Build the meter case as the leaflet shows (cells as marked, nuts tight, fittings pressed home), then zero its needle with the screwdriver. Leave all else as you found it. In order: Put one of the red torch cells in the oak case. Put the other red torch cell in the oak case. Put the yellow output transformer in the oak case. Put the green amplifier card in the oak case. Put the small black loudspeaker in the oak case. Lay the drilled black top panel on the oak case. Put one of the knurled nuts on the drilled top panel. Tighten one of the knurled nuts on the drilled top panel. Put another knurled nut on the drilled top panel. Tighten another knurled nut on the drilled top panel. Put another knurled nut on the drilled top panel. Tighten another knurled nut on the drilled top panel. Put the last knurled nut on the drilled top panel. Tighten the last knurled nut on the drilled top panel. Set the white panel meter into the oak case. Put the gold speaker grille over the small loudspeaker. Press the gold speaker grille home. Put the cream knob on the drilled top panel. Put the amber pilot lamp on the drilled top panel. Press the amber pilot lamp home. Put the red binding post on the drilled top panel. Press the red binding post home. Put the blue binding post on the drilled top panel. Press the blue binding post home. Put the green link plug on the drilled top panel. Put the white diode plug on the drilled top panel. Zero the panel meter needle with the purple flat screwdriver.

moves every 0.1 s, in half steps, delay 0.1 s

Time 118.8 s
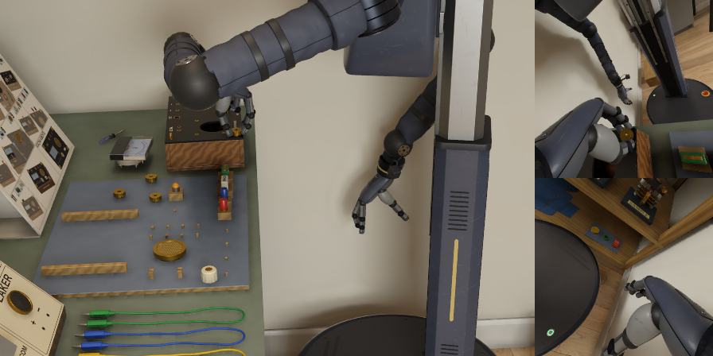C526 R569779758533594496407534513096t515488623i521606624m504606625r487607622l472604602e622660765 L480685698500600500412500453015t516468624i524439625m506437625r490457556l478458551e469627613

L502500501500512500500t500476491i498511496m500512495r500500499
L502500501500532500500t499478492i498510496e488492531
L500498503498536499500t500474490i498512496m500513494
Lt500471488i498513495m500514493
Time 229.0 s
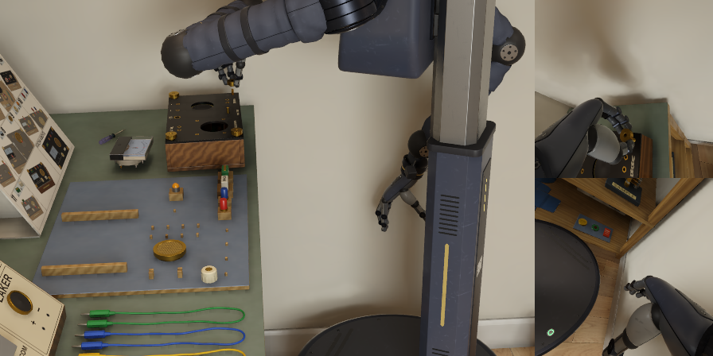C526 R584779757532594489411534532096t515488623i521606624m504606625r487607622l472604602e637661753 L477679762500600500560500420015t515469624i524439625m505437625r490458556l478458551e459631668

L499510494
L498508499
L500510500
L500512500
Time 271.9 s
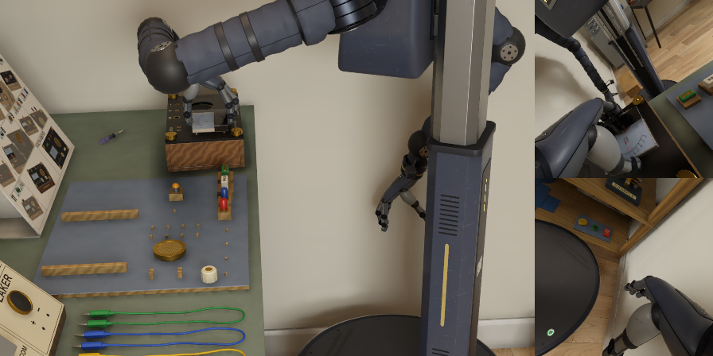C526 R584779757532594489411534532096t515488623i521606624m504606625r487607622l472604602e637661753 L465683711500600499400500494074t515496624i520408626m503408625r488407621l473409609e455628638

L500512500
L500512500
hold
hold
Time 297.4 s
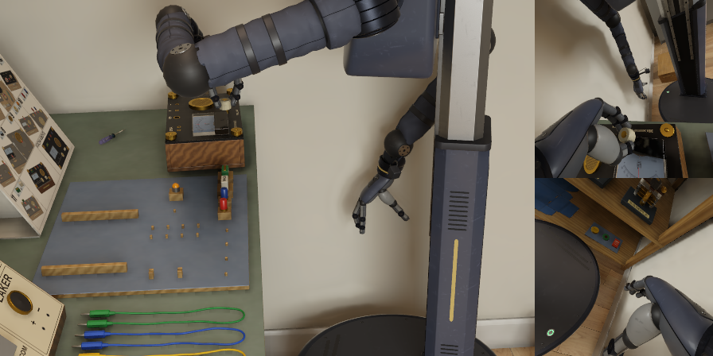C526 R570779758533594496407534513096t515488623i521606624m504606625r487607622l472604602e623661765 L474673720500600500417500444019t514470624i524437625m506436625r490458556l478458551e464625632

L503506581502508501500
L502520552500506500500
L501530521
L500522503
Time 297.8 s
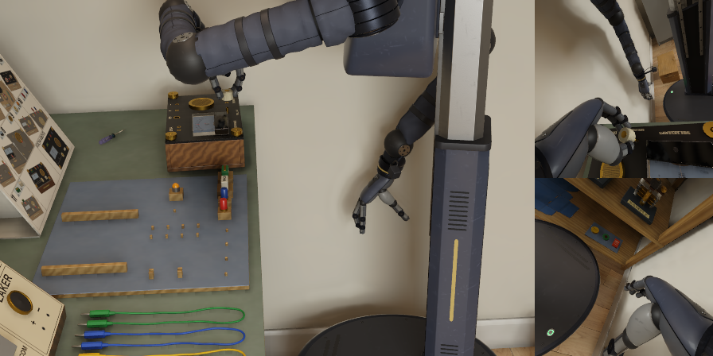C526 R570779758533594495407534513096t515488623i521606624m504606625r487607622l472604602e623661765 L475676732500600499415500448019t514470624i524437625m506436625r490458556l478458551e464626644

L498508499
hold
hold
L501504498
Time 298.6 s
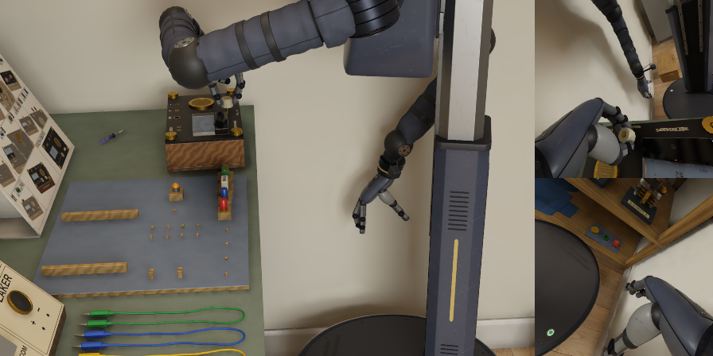C526 R570779758533594496407534513096t515488623i521606624m504606625r487607622l472604602e623661765 L474680731500600500415500447019t514470624i524437625m506436625r490458556l478458551e465629645

L502506501
L502504501
hold
hold
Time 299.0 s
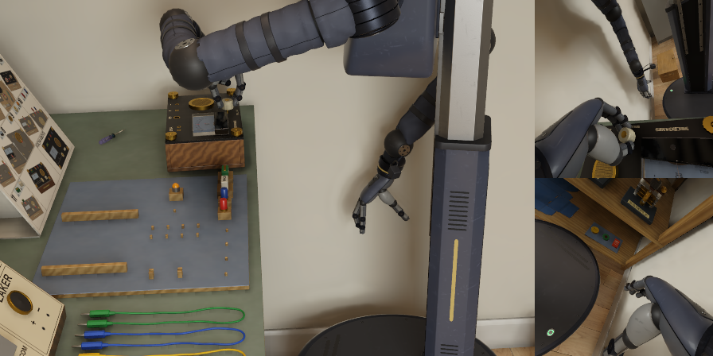C526 R570779758533594496407534513096t515488623i521606624m504606625r487607622l472604602e623661765 L475681731500600500415500447019t514470624i524437625m506436625r490458556l478458551e465629645

L500506500
L500512500
L500516500
L498516499
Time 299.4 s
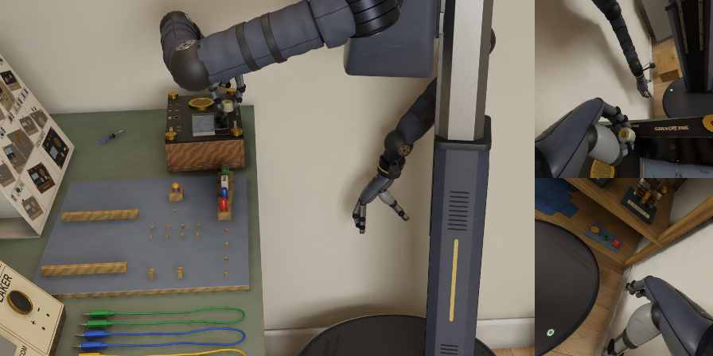C526 R570779758533594496407534513096t515488623i521606624m504606625r487607622l472604602e623661765 L474682732500600500415500447019t514470624i524437625m506436625r490458556l478458551e466630645

L500516497
L500518497
hold
L498516499
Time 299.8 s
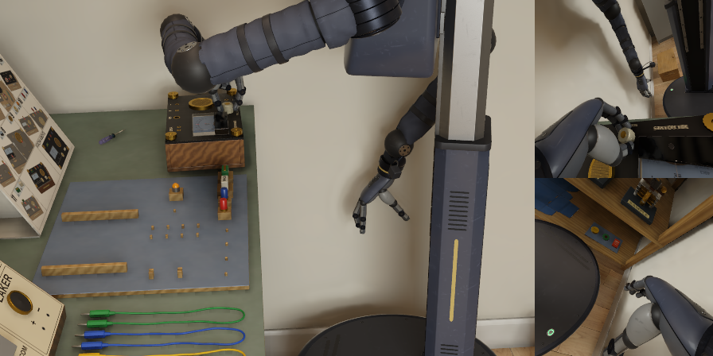C526 R570779758533594496407533513096t515488623i521606624m504606625r487607622l472604602e623661765 L475684732500600500415500447019t514471624i523438625m506436624r490458556l478458551e466631645

hold
hold
L500504497
L500496497
L500496497
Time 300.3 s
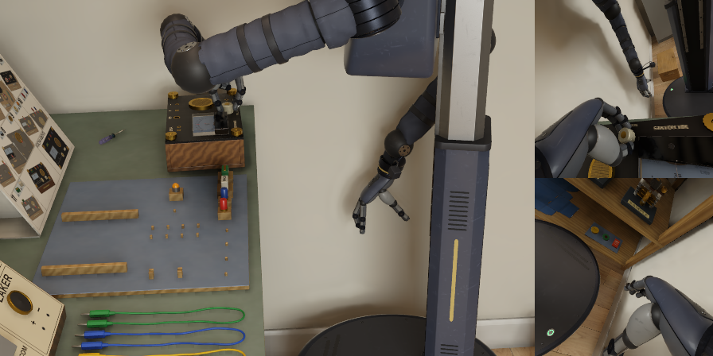C526 R570779758533594496407534513096t515488623i521606624m504606625r487607622l472604602e623661765 L475683732500600500415500447019t514471624i523438625m506436625r490458556l478458551e466631645

L500496497
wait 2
Lt503485495i499508497m500507497
Lt500501500i500501500m500501500
Lt500502500i500499500m500499500
Lt500503500i500497500m500498500
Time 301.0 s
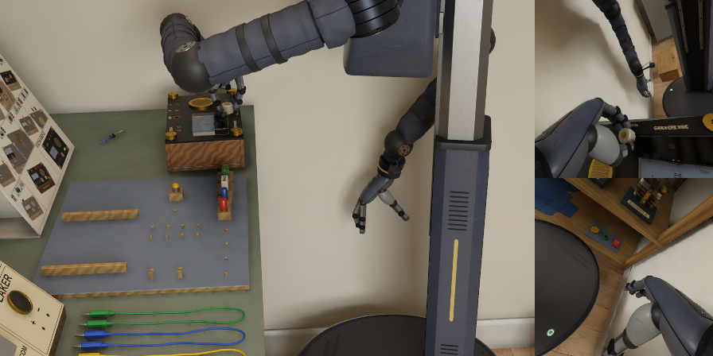C526 R570779758533594496407534513096t515488623i521606624m504606625r487607622l472604602e623661765 L474683732500600500415500447022t514472624i524436625m506434625r490458556l478458551e466631645

Lt500503500i500496500m500497500
Lt501504500i500495500m500495500r500501502l500501501
Ll501503503
Lm500498500r500501506l500501504
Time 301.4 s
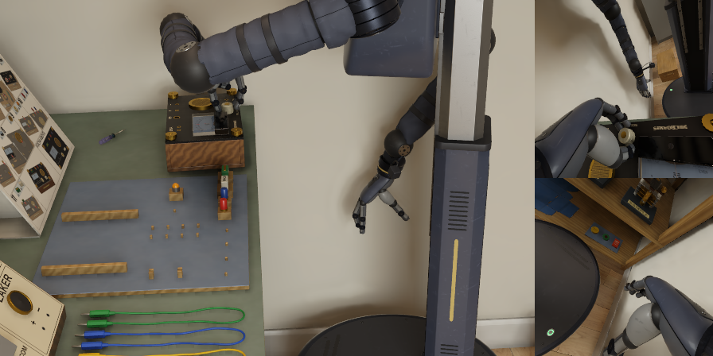C526 R570779758533594496407534513096t515488623i521606624m504606625r487607622l472604602e623661765 L474683731500600500415500447030t514476624i524432625m506430626r490459557l478459551e466631645

Li500499500l500501503
Lm500501500l500499504
L500488500r500500502l501501504
L500468500r500500502l501501504e492480497
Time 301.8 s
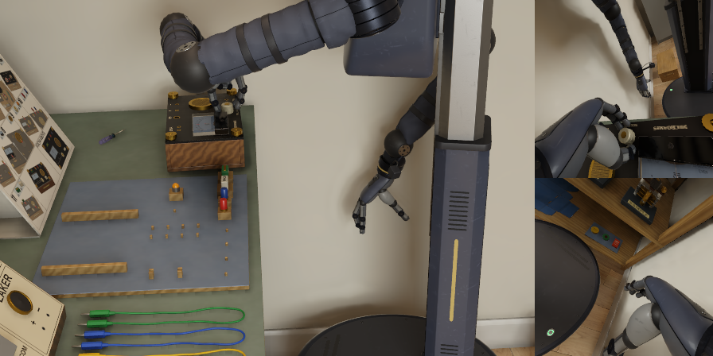C526 R570779758533594496407534513096t515488623i521606624m504606625r487607622l472604602e623661765 L474682731500600500415500447032t514477624i524430626m506429625r490459563l478460557e466630645

L500464500r500500502e492478497
Lr500500502e496488499
L500496500r500500502
hold
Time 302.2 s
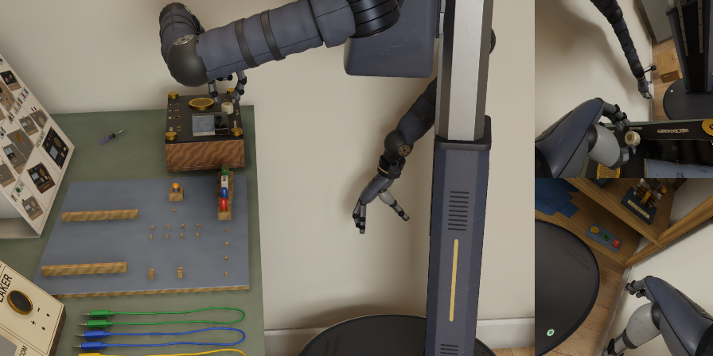C526 R570779758533594496407533513096t515488623i521606624m504606625r487607622l472604602e623661765 L475678731500600500415500448032t514477624i524430626m506430625r490460565l479461559e465627644

hold
Lt501501501i500498501m500501499
Lt500508502i498489502m500509494
Lt500520502i496477501m499522478
Lt500529499i496470498m500526459
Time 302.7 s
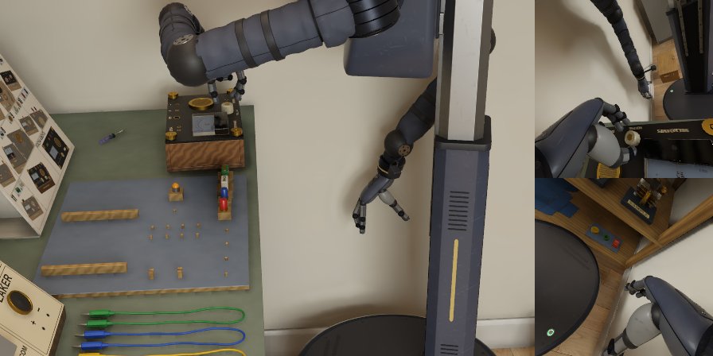C526 R570779758533594496407534513096t515488623i521606624m504606625r487607622l472604602e623661765 L474677731500600500415500447037t515481625i523424627m506435622r490460566l479461559e465627644

Lt500528497i494475496m501517460
Li495486497
Lm500500488
hold
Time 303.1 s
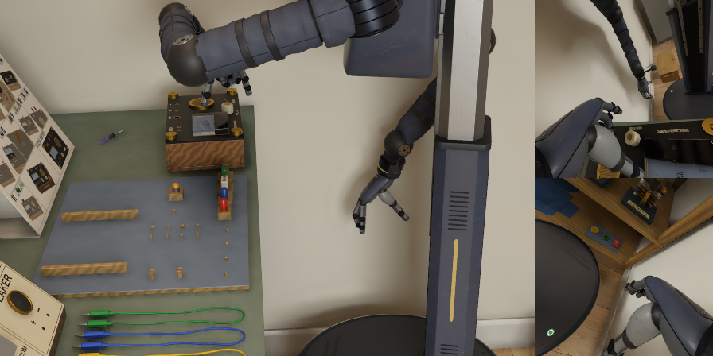C526 R570779758533594496407534513096t515488623i521606624m504606625r487607622l472604602e623661765 L474677731500600500415500447071t515512623i516394624m506457578r490460566l479461559e465627645

Lm500500497
L495500484501496498500t500492502i499511502
L484500455501490498500t500488502
L472500425500484500500i500513501
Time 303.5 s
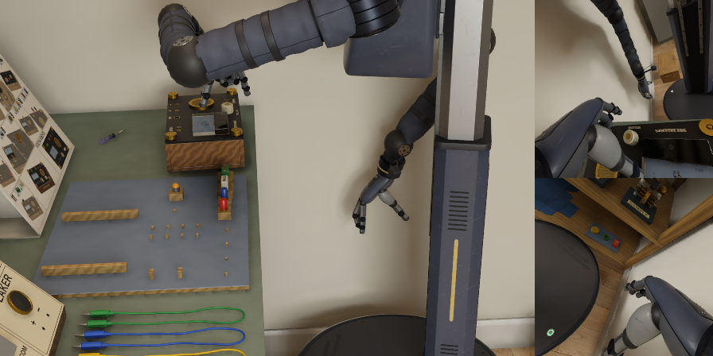C526 R570779758533594495407534513096t515488623i521606624m504606625r487607622l472604602e623661765 L473677727501600500417501445061t515506625i515403626m506457575r490460566l479461559e465628639

L467502406500480500500t500489500i500511500
L464502396500480500500t500491500i500510500e511492395
L464502396500480500500t501491500i500511500e518486392
L463500398500478500500t500490500i500511500
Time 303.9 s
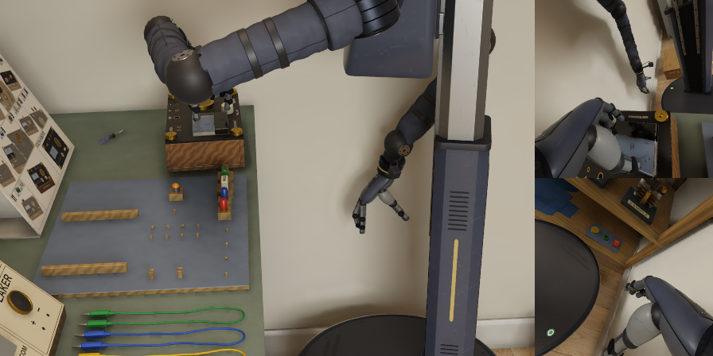C526 R570779758533594496407534513096t515488623i521606624m504606625r487607622l472604602e623661765 L465678706500600501426500433043t515494625i515416626m506457575r490460566l479461559e467626617

L466502397498478499500t500491500i500511500
L464502396498480499500t500492500i500512500
L464502396500480500500t500491500i500506500
L463500398499478502500t500491500i500506500e543478419
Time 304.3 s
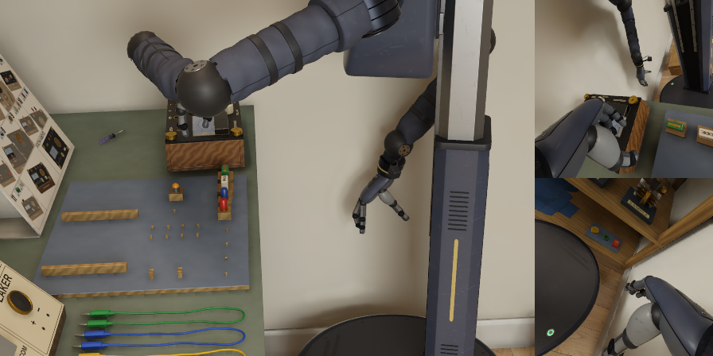C526 R570779758533594496407534513096t515488623i521606624m504606625r487607622l472604602e623661765 L459678686500600501436501423027t515485625i515428626m506457575r490460566l479461559e473625601

L465502399497478500500t500490500i500504500
L465506405498480499500t501495499i501511498m500499499r500500499
L469514413500482500500t500497499i500502499r500501500
L478524434500486500500t500498500
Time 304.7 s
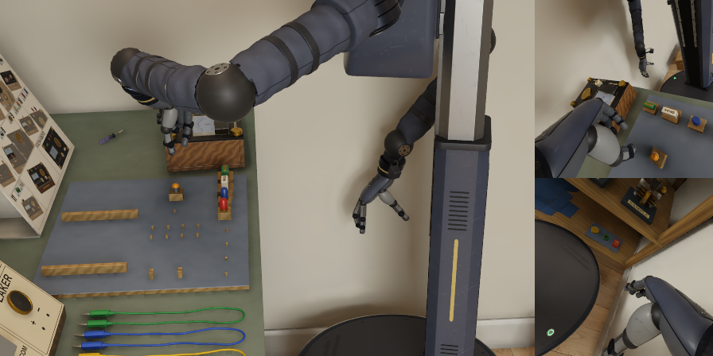C526 R570779758533594496407534513096t515488623i521606624m504606625r487607622l472604602e623661765 L451679665500600500449500414014t515475625i516436625m506457574r490460565l479461559e482622586

L489536466i499496501r500500501
L496530489t500499500m500500501
L498516499
hold
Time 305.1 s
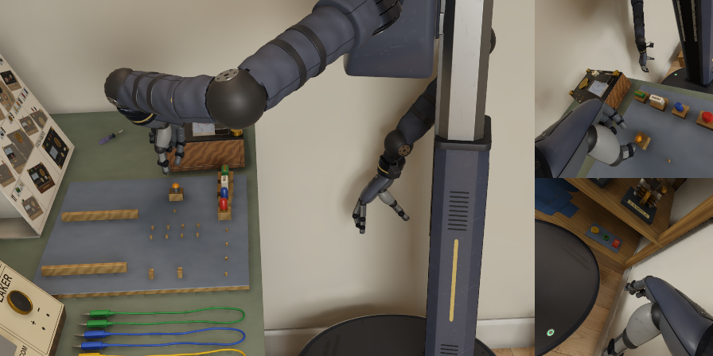C526 R570779758533594496407534513096t515488623i521606624m504606625r487607622l472604602e623661765 L449685658500600500453500412014t515474625i515433626m506456574r490460566l479461559e487623582

L500500500
hold
L502510501
L503530502
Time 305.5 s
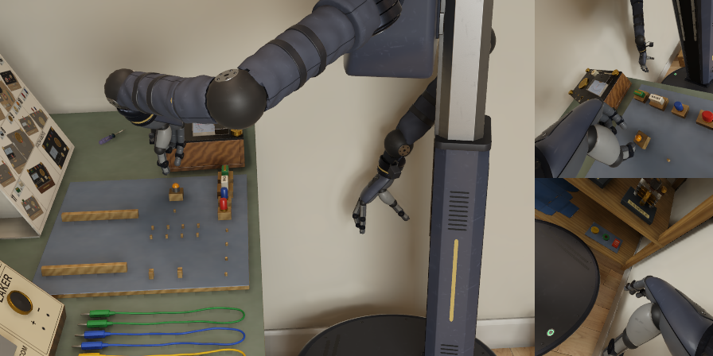C526 R570779758533594496407534513096t515488623i521606624m504606625r487607622l472604602e623661765 L449686658500600500453500412014t515474624i515433626m506456575r490460566l479461559e487623582

L506544502499498502500
L504542501e499508504
L503534500500500500500
L502528501
